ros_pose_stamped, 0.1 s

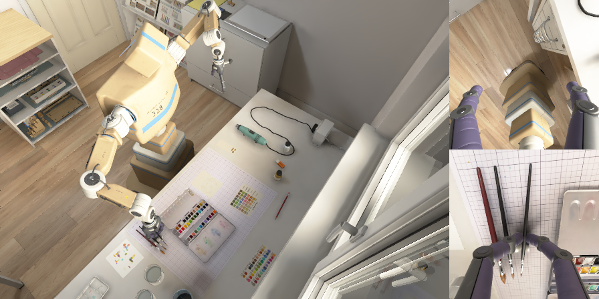R 345 -561 20, 7 -3 -100, 37 93 0, 2, tips 0 -9 145, 0 9 146. L 264 344 176, 0 0 -100, 77 -64 0, 126, tips 0 75 146, 0 -74 147. Base. Camera 775 -842 1406, -19 51 -84, 92 39 2
right_pose: {position: {x: 0.3445, y: -0.5612, z: 0.0196}, orientation: {x: 0.188, y: 0.981, z: -0.006, w: 0.039}}
right_gripper: {position: 0.0017}
right_thumb: {thumb_x: 0.0000, thumb_y: -0.0090, thumb_z: 0.1454}
right_index: {index_x: 0.0000, index_y: 0.0093, index_z: 0.1459}
left_pose: {position: {x: 0.2641, y: 0.3438, z: 0.1759}, orientation: {x: 0.906, y: 0.422, z: -0.001, w: 0.000}}
left_gripper: {position: 0.1261}
left_thumb: {thumb_x: 0.0000, thumb_y: 0.0746, thumb_z: 0.1460}
left_index: {index_x: 0.0000, index_y: -0.0741, index_z: 0.1465}
base: {forward: 0.0000, left: 0.0000, turn_left: 0.000}

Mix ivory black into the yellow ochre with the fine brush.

right_pose: {position: {x: 0.3444, y: -0.5609, z: 0.0368}, orientation: {x: 0.188, y: 0.981, z: -0.006, w: 0.039}}
right_gripper: {position: 0.0000}
right_thumb: {thumb_x: 0.0000, thumb_y: -0.0032, thumb_z: 0.1427}
right_index: {index_x: 0.0000, index_y: -0.0006, index_z: 0.1424}
left_pose: {position: {x: 0.2638, y: 0.3439, z: 0.1760}, orientation: {x: 0.906, y: 0.422, z: 0.000, w: 0.001}}
base: {forward: 0.0001, left: 0.0000, turn_left: 0.000}
